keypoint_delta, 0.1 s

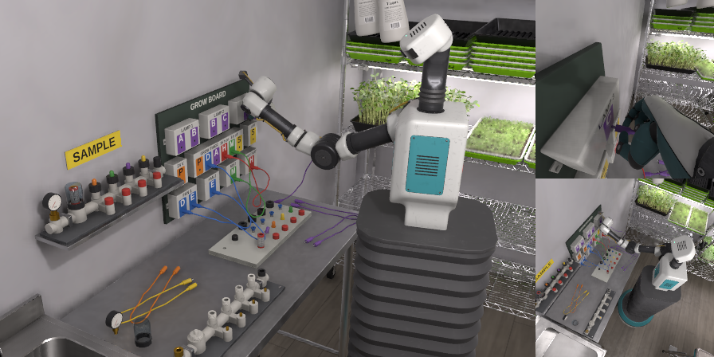R -54 653 2029, -45 84 30, 56 0 83, 1, tips 17 33 107, 19 55 109, 6 45 62, -10 43 56, -22 42 51. Base. Camera 975, 0 40 92, 100 0 0

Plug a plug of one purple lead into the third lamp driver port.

R498497499501500504496500497t503518489i505478483m500500500r500500500l500500500 B500500500
